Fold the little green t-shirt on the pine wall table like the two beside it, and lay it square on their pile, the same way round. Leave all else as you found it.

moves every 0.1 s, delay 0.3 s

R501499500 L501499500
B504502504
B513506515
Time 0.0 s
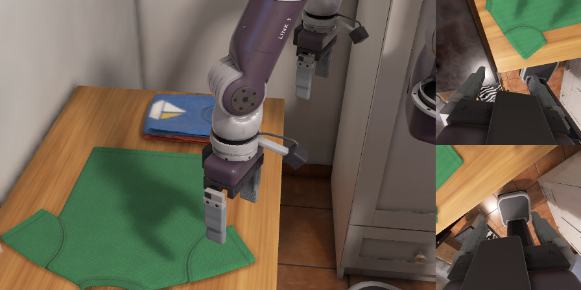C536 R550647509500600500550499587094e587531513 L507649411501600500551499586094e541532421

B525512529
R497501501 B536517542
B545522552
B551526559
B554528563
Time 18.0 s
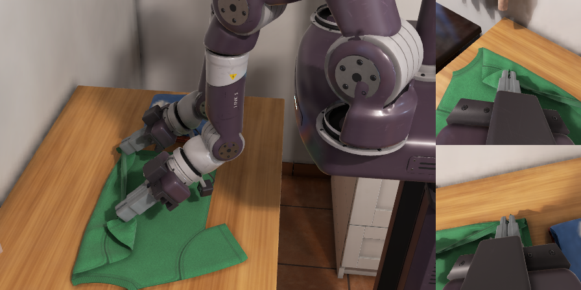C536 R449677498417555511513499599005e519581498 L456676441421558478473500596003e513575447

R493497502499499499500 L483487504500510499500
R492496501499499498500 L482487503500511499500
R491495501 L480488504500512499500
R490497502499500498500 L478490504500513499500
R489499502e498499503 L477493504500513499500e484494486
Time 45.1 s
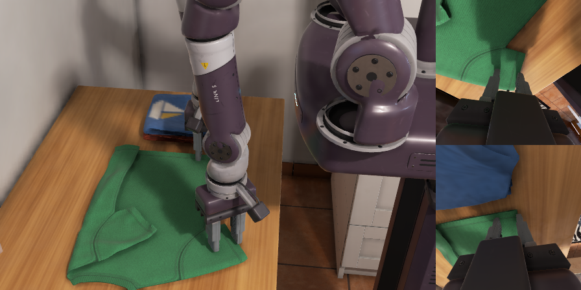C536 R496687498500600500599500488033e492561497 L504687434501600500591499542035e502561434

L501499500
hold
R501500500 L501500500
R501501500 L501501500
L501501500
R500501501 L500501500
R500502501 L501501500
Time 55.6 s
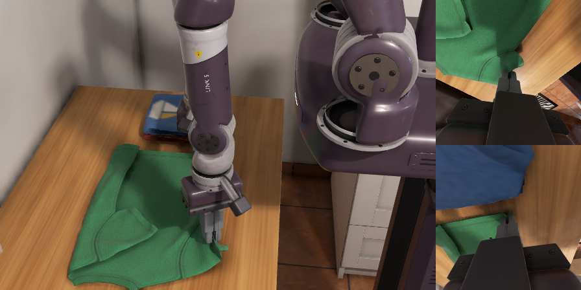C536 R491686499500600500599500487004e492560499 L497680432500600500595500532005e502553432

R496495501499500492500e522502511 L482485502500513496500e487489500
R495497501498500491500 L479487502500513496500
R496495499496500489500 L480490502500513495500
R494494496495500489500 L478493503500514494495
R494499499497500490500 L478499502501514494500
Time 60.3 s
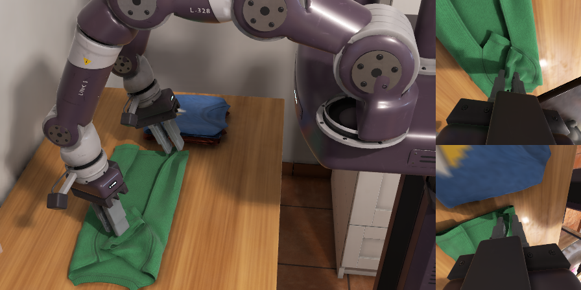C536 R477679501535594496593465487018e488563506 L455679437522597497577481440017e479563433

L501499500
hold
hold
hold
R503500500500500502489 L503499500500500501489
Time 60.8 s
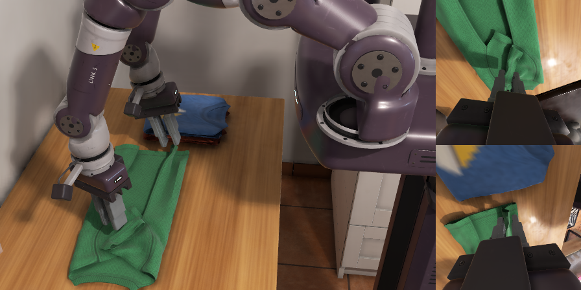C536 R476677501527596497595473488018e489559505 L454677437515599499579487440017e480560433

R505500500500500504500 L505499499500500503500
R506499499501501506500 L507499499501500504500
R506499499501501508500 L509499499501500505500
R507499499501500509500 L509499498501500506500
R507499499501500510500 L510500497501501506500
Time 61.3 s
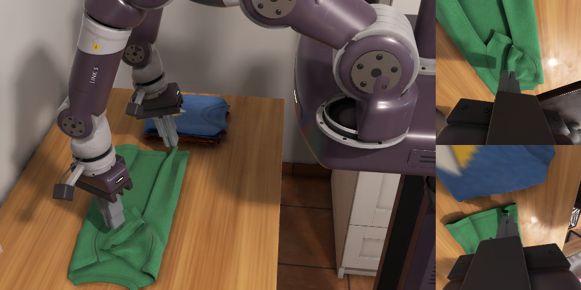C536 R477677501524597497596476488003e490557505 L456677437512599499579490440003e481558432

R506499498501500511500 L509501497501501506500
R505499499501500511500 L509501497502500507500
R505502500502500509500e507499494 L510502497502500506500
R506505497501500507500e508504495 L510504495501500504500e503501498
R505509495500500506500 L509508495501500503500
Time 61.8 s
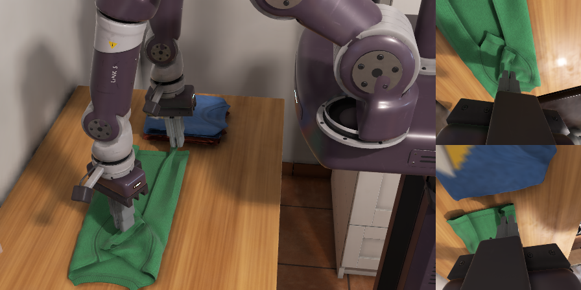C536 R480677499506600499599494487003e493553502 L460678435501600501579500439003e483554431

R503512497500500505500 L507511495
R503514500 L505513497501500501500
R503513500 L503511499
R502511500 L502509500
R501508500 L500508500
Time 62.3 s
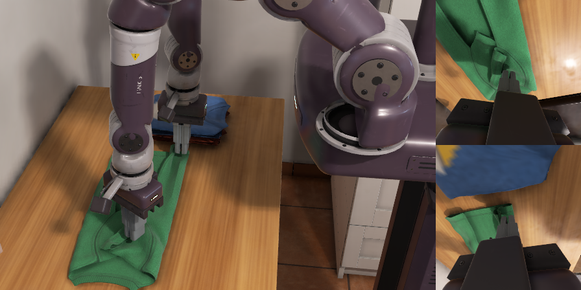C536 R481682498494600499599505487003e496557501 L464682433495600504579506439003e485558429

R501504500e524510506
Re525507506
Re525506506 L502499501
Re525506506
hold
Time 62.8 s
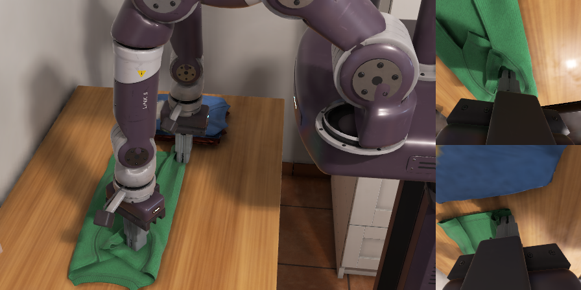C536 R482687498494600500599506487003e494561499 L464686433495600504579507439003e485562429

hold
hold
hold
R501500501 L501500500
hold
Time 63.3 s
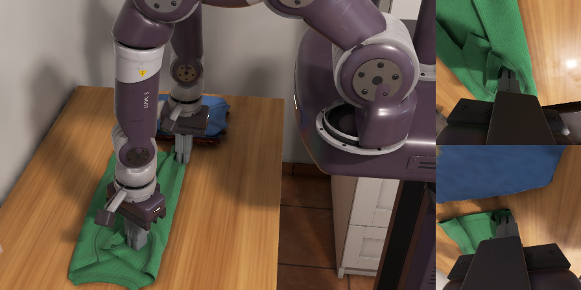C536 R482687498494600500599506487003e494561499 L464686433495600504579507439003e486562429

R501501500 L501500500
L501500500
R501500500
L501500500
R500501500 L501501500
L500501501
R499500501 L499500502
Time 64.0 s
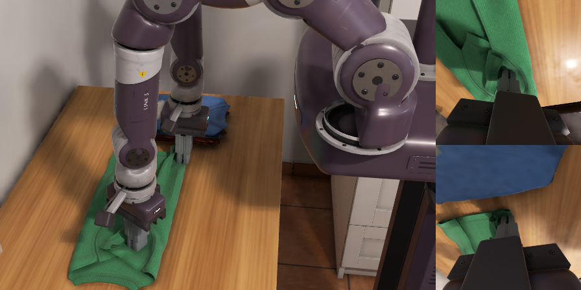C536 R482687498494600500599506487003e494561499 L464687433495600504579507439003e485562429

R498500501500500500506 L498500503500500500509
R498500501 L497500503
R498500501500500500509 L496500503500500501509
R498500501 L496500504
R497500500500500501506 L496499504500500500509
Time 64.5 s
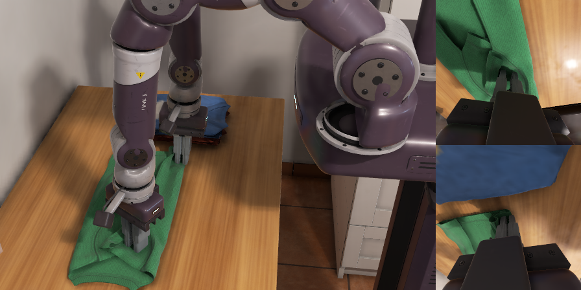C536 R481688498494600500599506487009e494562500 L463687434495600504579507439012e484563430

R497500500 L497499503
R498500501500500500505 L497500503500500500509
R498499501 L496499503
R497499501500500500506 L497499503500500501508
R498500501 L497500504
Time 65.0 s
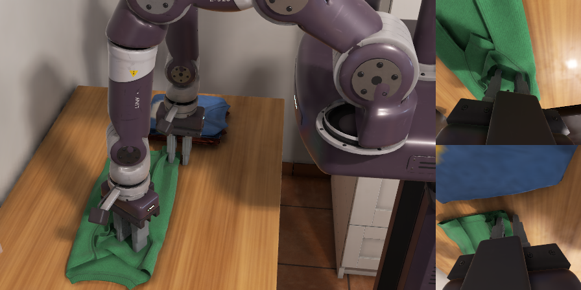C536 R479688498494600500599506487025e493562500 L461687436495600504579507439038e483563431

R498500501500500500505 L497500504500500500509
R498500500 L496499503
R497500500500500500506 L497499503500500500509
R497500501 L496499504
R498500501500500500505 L497500503500500500508
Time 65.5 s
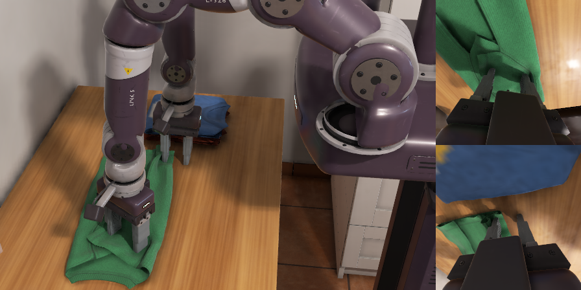C536 R477688499494600500599506487036e492562500 L459687437495600504579506439055e482563432

R498500501 L496500503
R498500501500500501506 L497499503500500501509
R498500501 L496499504
R498499500500500500505 L497500503501500500509
R500500500 L498500502
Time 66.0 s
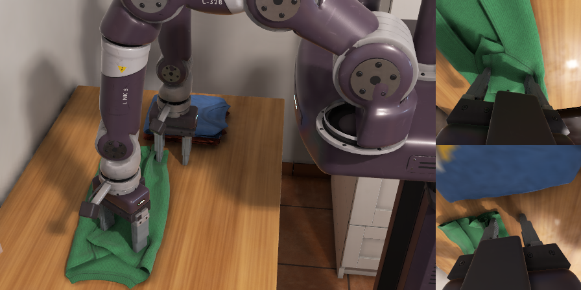C536 R476688499494600500599506487053e491563501 L457687439495600503579506439081e481564433

hold
L500500500500500501500
hold
hold
R501500500500500499500
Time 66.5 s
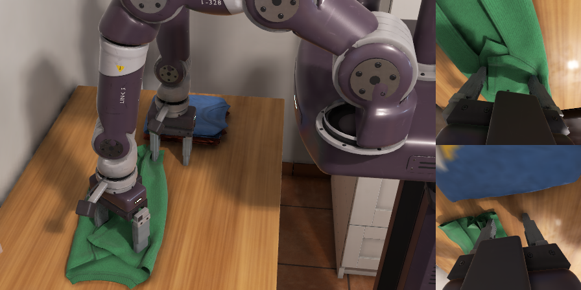C536 R475688499494600500599506487058e490563501 L456687439495600504579506439090e481564434

R501500501500500498500
hold
hold
hold
hold
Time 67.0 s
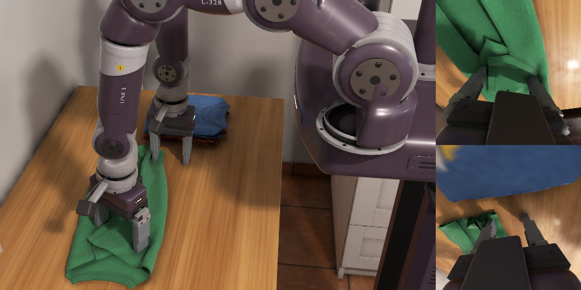C536 R475688499496600499599504487058e489563501 L456687439495600504579506439090e481564434

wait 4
R502500500500500500500
R503500500
R505501500
R507501500
R508500500499500500500
R508500500
R508500500
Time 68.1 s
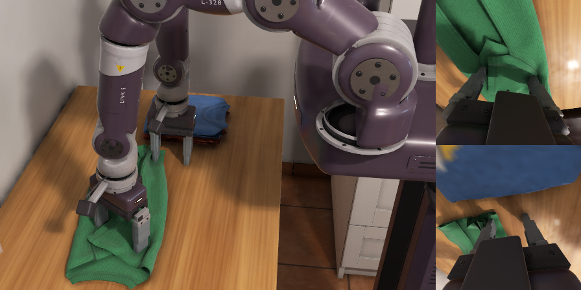C536 R476688499495600500599505487058e490563501 L456687439495600504579506439090e481564434

R508500499
R508500499
R507500500
R507500500
R507500500
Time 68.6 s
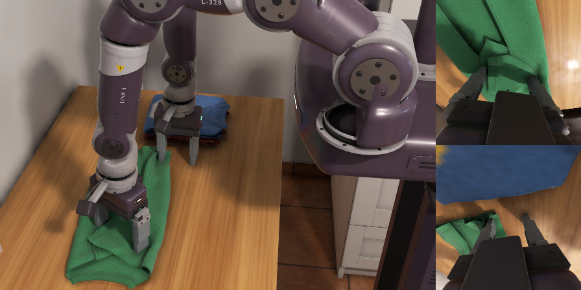C536 R479688499495600499599505487058e495563501 L456687439495600504579506439090e481564434

R507500499
R507500499
R506500500
R506500500
R507500499
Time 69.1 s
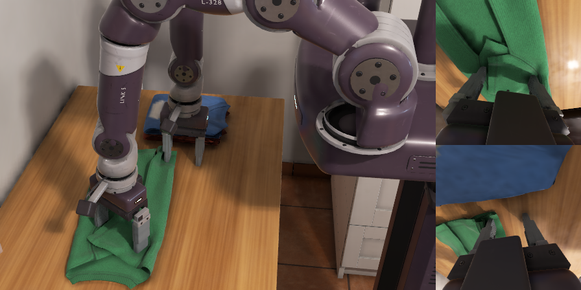C536 R482688498495600499599505487058e498563501 L456687439495600504579506439090e481564434

R507500499
R507500499
R507500500
R507500500
R506500499
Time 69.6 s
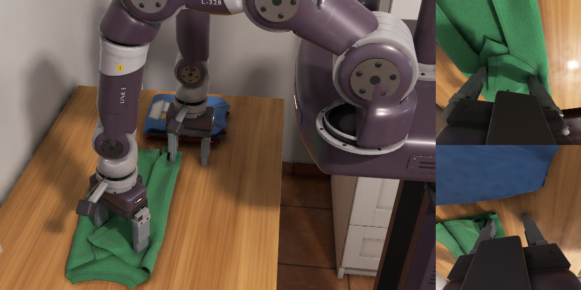C536 R485688498495600499599505487058e501563501 L456687439495600504579506439090e481564434

R506500499
R506500500
R506500500
hold
hold
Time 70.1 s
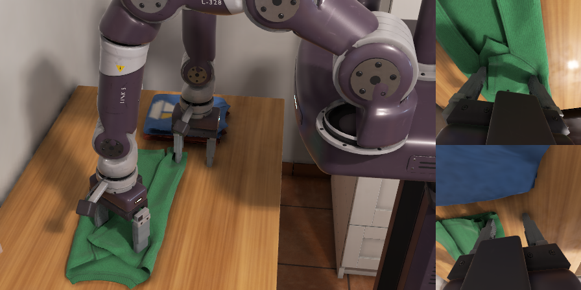C536 R488688497495600499599505487058e504563500 L456687439495600504579506439090e481564434

hold
hold
R501497500500499500500 L500495501500499500500
R501495500501499501500 L500490501
R500493500501498501500 L501487500500498500500
R501492500 L501486500500498500500
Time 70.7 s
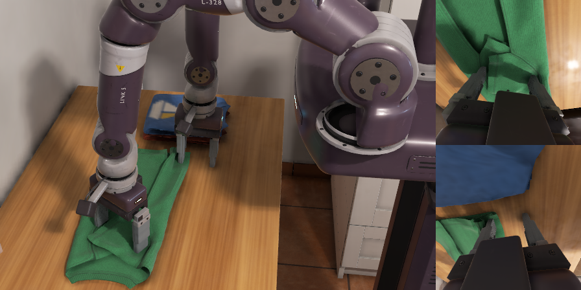C536 R489688497495600499599505487058e504562500 L456687439495600504579506439090e481564434

R501491500501498501500 L501487500500497500500
R501491501501497501500 L501489501500496500500
R501492501501497501500 L500492501500493499500
R501492500501497501500 L499493503500491499497
R501492500501496502500 L499494504500490499500
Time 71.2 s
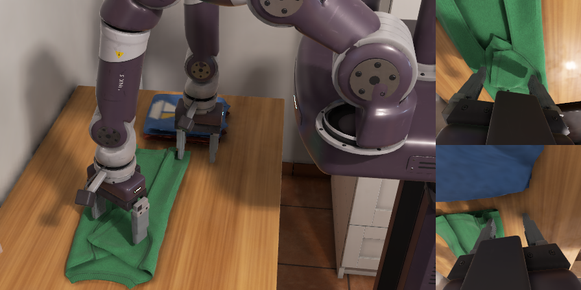C536 R489684497494600500599506491058e502558499 L456681440495600503582506443090e483558434

R501493501502494502500 L500494506500489500496
R500494501503492503500 L499493508500488500500
R500495500504489503497 L498493510500487499496
R499495500504487504500 L497494512500487499500
R499495500504486505500 L497495514500486499496
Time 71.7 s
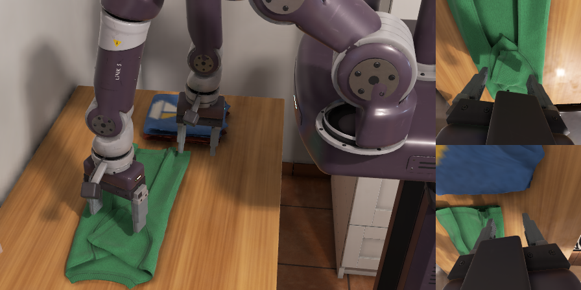C536 R489680497490600502600510500058e502554497 L455677442496600502591505459083e484555436

R499495500504486505500 L496495516500486499500
R499494500504486505500 L496494518500486499496
R498494500504486505496 L496495519500485500500
R498495500504486505493 L496496520501485500495
R498496499505486505500 L496496521501485499500
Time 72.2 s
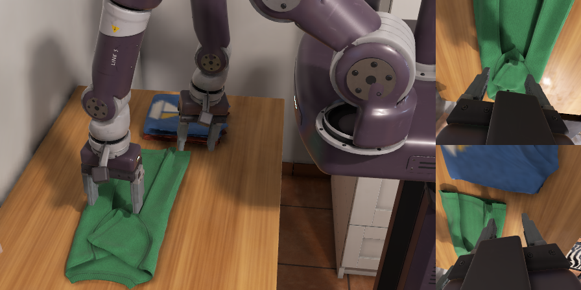C536 R488678497481598506595517525055e503552494 L453675449497600501599503484071e485555441

R498496499505485505500 L495496522500484499495
R498496499505485505500 L495497522500484499500
R498497500504485505496 L496498521501484499496
R499497500504485505500 L497498520501484500500
R498497499505486505500 L497498519500484500495
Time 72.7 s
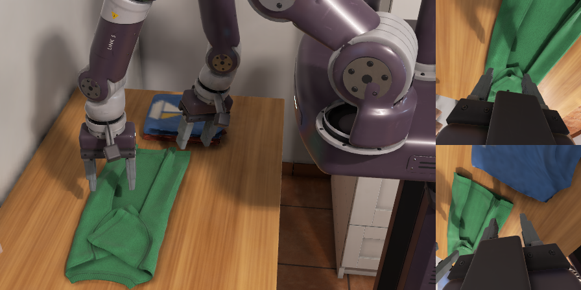C536 R487676497471595507583522551048e504552492 L450673460498600500599502513061e486557448

R498498499505486505500 L498499519500484500500
R498499500505486505496e496505497 L498499518501484500495e502504506
R498499501506487505500 L498500518501484500500e501508509
R497499501507489505500 L497500519501485500496e501508510
R498499501508489505500 L498500519501485500500e501508510
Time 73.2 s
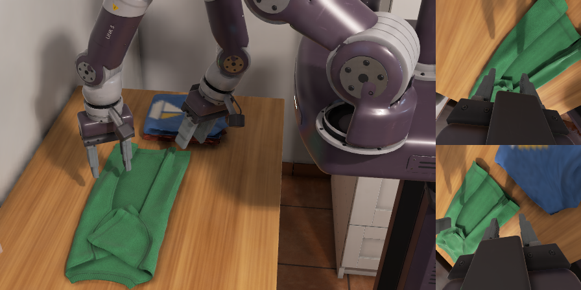C536 R485675497460592506564523574040e503554491 L448672471499600499591501542047e487560453

R498499501507490505500 L498500517501485500500
R499500501504494503500 L499500510500491500500
R500500500502498501500
hold
hold
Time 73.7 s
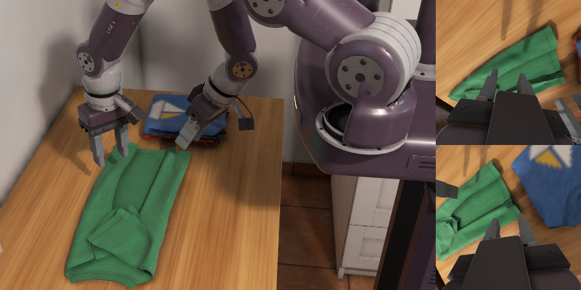C536 R484675497451587508546517587040e503557488 L447673480500600500575500566043e488564458

hold
hold
hold
hold
hold
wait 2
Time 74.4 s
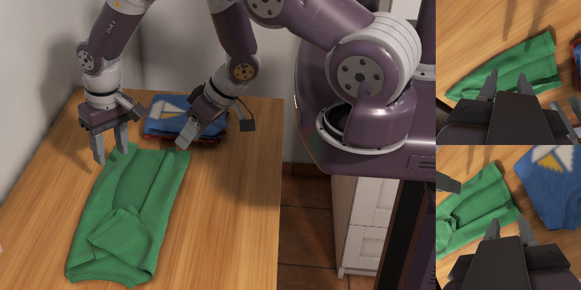C536 R484675497451587509545517588040e503557488 L447673481500600500575500566043e488564458

hold
L501499500500499500496
R499500500502497502500 L501500506500494500500
R498500501505493504500 L499501513500489500500
R497500502506491504500 L498501517500486500500
R497500502506490504500 L499501518501486500500
R498501501506491504500 L499502517501486501500
R498501501506492504500 L500502516500486501500
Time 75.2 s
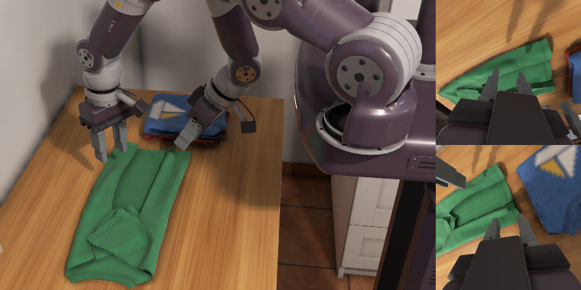C536 R482675498447584509537513592040e503559487 L446673485500600499565500576039e488566460

R498501501506492504500 L500501515500486500500
R498501501505493503500 L500502513501487500500
R498501500504494503500 L500502514501488501500
R501499499500500500500 L501499500500500500500
hold
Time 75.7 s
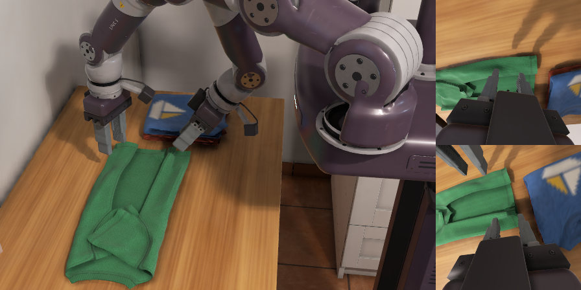C536 R481676499441580509523506597040e502563487 L445674492500600499545501590039e489571464

hold
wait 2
L501500492500499500500
L500500484
L498499481500498500500
R501500500 L498499482500498500500
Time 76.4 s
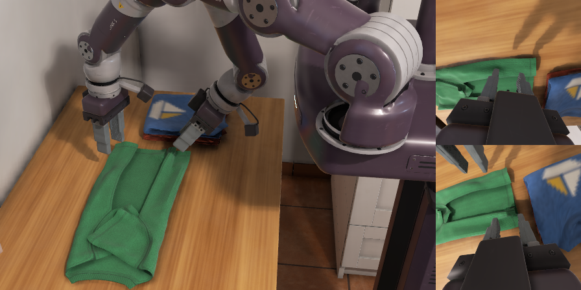C536 R481676499441580509523506597040e502563487 L445674492500600499544501590039e488571463

R500502500501499499500 L499500484500498500500
R499504500501498499500 L499500486
R499505500501497498500 L499499487500499500500
R499507500502496497500 L499499487500498500500
R498508500502495497500 L500499489
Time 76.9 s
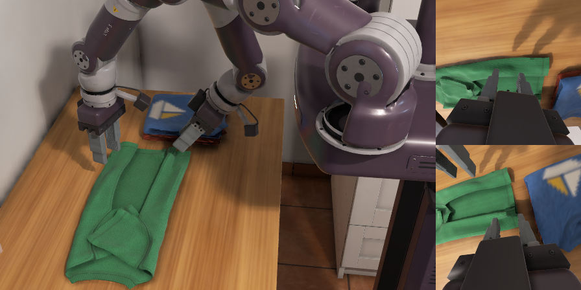C536 R481677499441580509521505598040e502564487 L444675483500600500541500591039e486568459

R498508500501496497500 L500499490500499500500
R498506500501497498500 L499499491
R499504500501497498500 L500500492500499500500
R500502500
L501499498
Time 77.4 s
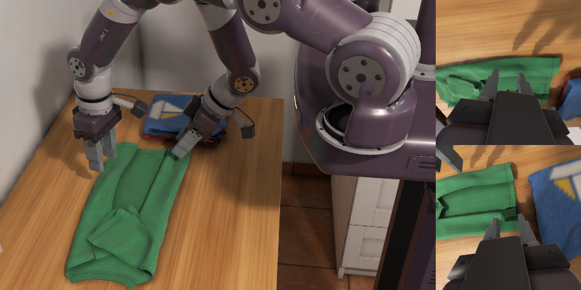C536 R479681499445583507515501599040e499566490 L443675477500600500539500592039e485567455

hold
hold
R501501499
R500502499
R500504499501500500500
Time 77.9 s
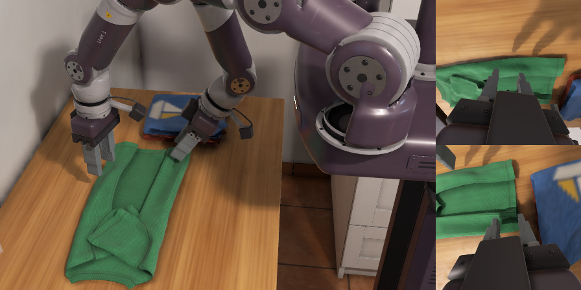C536 R479682499446584507513500599040e499566490 L443675476500600500538500592039e485566455

R500504498
R500504498
R500503499
hold
hold
